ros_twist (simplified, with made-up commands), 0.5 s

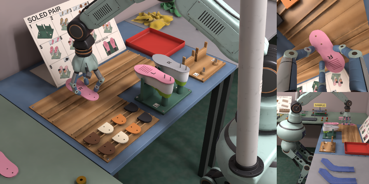R 531 195 69, 1 0 -100, 89 45 1, 54, tips 0 -33 146, 33 20 147, -30 14 145. Base. Camera -301 861 849, 52 -60 -61, -75 -66 1

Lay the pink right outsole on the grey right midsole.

twist: {linear: {x: -0.103, y: -0.166, z: 0.111}, angular: {x: 0.00, y: 0.00, z: 0.00}}
gripper: {position: 0.039}
thumb: {thumb_x: 0.000, thumb_y: 0.000, thumb_z: 0.000}
index: {index_x: 0.000, index_y: 0.000, index_z: 0.000}
middle: {middle_x: 0.000, middle_y: 0.000, middle_z: 0.000}
cmd_vel: {linear: {x: 0.000, y: 0.000}, angular: {z: 0.000}}
